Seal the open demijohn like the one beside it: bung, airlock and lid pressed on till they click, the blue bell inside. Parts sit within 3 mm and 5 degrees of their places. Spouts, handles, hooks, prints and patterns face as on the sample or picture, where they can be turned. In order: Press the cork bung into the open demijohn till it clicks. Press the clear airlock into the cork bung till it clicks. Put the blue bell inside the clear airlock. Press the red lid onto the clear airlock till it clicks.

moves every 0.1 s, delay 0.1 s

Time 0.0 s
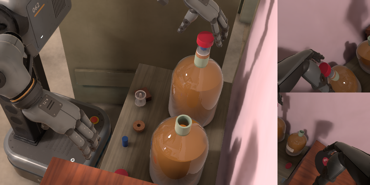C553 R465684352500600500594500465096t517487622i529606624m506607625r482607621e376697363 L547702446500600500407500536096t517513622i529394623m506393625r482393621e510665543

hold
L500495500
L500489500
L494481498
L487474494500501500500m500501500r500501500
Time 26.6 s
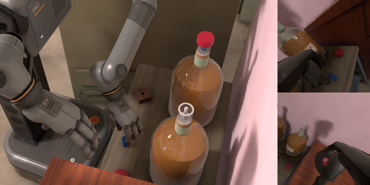C553 R465684352500600500594500465096t517487622i529606624m506607625r482607621e376697363 L490778410504600495436506577035t517479624i526428624m506427625r485427621e509696506

L498512503
L499517503
L500519502t500497500i500502500m500503500r500504500
L499516501t500491500i499508500m500509500r501509500
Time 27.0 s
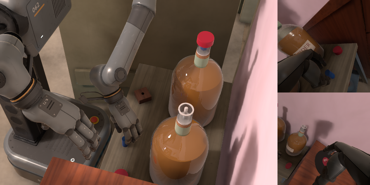C553 R465684352500600500594500465096t517487622i529606624m506607625r482607621e376697363 L490785411504600495436506577034t517479624i526428624m506428625r485427621e508700505

L499510500t500496500i500503500m500503500r501506500
Lt500494499i500503500m500502499r500505499
L501501500t500499500i500501500m500503500r500503499
Lt500497500i500504500m500505500r500505500
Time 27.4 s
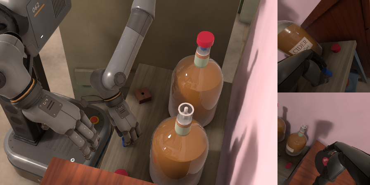C553 R465684352500600500594500465096t517487622i529606624m506607625r482607621e376697363 L489788410504600495436506577022t517472623i525433624m506433624r486435621e508701505

L500501500501500500500t500497500i500504500m500505500
Lt500496500i500504500m500504500r500502500
Lt500496499m500502499
Lt501490497i500505498m500503498r500504500
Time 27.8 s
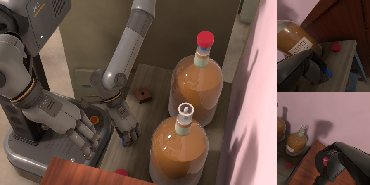C553 R465684352500600500594500465096t517487622i529606624m506607625r482607621e376697363 L489788410504600496436505577015t517469623i525437625m506438625r486439621e508701504

Lt501488497i500506498m500503499
L500498500m500503499
L500493500i499506498m500504499
L500485500t501490497i499508498m500505498r500501500
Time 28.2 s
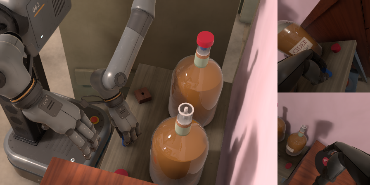C553 R465684352500600500594500465096t517487622i529606624m506607625r482607621e376697363 L489787410504600496436505577012t517466623i525437624m506439624r486442621e508701504

L500475500t501489497r500501500
L501465500e505485507
L502457499t502489497m500505499r500501500e506480509
L503452498
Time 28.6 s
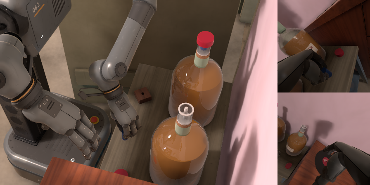C553 R465684352500600500594500465096t517487622i529606624m506607625r482607621e376697363 L490772410504600496436506577012t516467623i525438624m506439624r487443621e510694507

L505449496
L507449496t502491497i500506498m500504498
L509450495t501493498i500505499m500503499
L510450494t501494498i500504499
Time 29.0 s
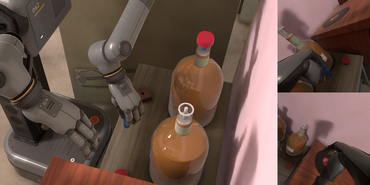C553 R465684352500600500594500465096t517487622i529606624m506607625r482607621e376697363 L493750408504600496436506577012t517467623i525438624m506440624r487444621e511682510

L512451492m500502499
L515451491t501494499
L517453490
L519454489t501493498
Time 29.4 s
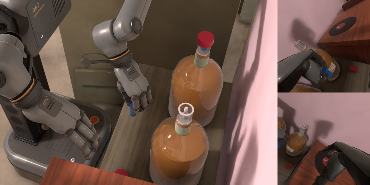C553 R465684352500600500594500465096t517487622i529606624m506607625r482607621e376697363 L500728404504600496436506577013t517468623i525438624m506440624r487444621e510673510

L521455488
L523457487t501494498
L525458485
L526459484499501500500t501493498
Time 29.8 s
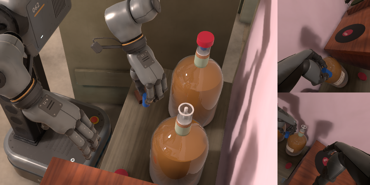C553 R465684352500600500594500465096t517487622i529606624m506607625r482607621e376697363 L510709398504600496436505577013t517468623i525438624m506440624r487444621e507667507

L528461484t501491498i500505498m500503499
L529462484500500500500i500506498
L529466485t501490497
L528472485m500504499
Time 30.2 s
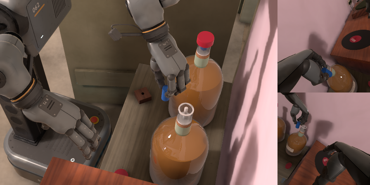C553 R465684352500600500594500465096t517487622i529606624m506607625r482607621e376697363 L523692391503600497437505577012t517467623i525438624m506439624r487444621e502663499

L526484484t501491498
L523496486
L515504491
L507507496t501493498i500505499m500503499
